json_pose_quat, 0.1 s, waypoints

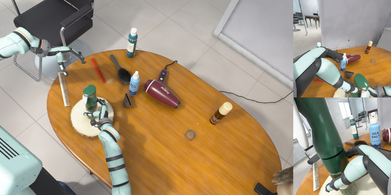R 516 131 118, -16 88 -44, 98 17 0, 78, tips 12 -5 105, 17 85 105, 3 86 106. L 514 208 356, 0 -76 -65, -100 -1 2, 74, tips 13 4 104, 18 -82 105, 4 -83 105. Camera 183 -278 1157, 46 21 -86, 64 -76 15
{"right": {"position": [0.516, 0.131, 0.118], "rotation": [0.404, -0.545, -0.651, -0.340], "gripper": 0.078, "thumb": [0.012, -0.005, 0.105], "index": [0.017, 0.085, 0.105], "middle": [0.003, 0.086, 0.106]}, "left": {"position": [0.514, 0.208, 0.356], "rotation": [0.301, 0.648, -0.635, 0.294], "gripper": 0.074, "thumb": [0.013, 0.004, 0.104], "index": [0.018, -0.082, 0.105], "middle": [0.004, -0.083, 0.105]}}

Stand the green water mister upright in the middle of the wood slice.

{"right": {"gripper": 0.079, "thumb": [0.012, -0.007, 0.105], "index": [0.017, 0.086, 0.106], "middle": [0.003, 0.087, 0.105]}, "left": {"rotation": [0.305, 0.647, -0.633, 0.297], "gripper": 0.075, "thumb": [0.013, 0.005, 0.105], "index": [0.018, -0.083, 0.105]}}
